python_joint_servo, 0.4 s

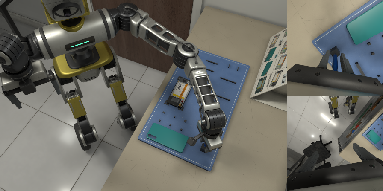R joints 155 36 -121 94 -40 101 -131, 359 -183 381, 0 0 -100, 0 100 0, 110. L joints 82 30 -78 44 -100 90 -82, 602 308 54, 0 0 -100, -100 9 0, 34. Torso joints 343. Base. Camera 910 -45 1059, -52 19 -83, 40 92 -4
right.servo_j([2.708, 0.634, -2.103, 1.647, -0.707, 1.765, -2.292])
right.gripper.move(0.110)
left.servo_j([1.434, 0.522, -1.366, 0.762, -1.754, 1.576, -1.438])
left.gripper.move(0.034)
torso.move(0.343)
base.move(0.000, 0.000, 0.000)

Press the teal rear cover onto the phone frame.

left.servo_j([1.528, 0.525, -1.356, 0.770, -1.739, 1.674, -1.434])
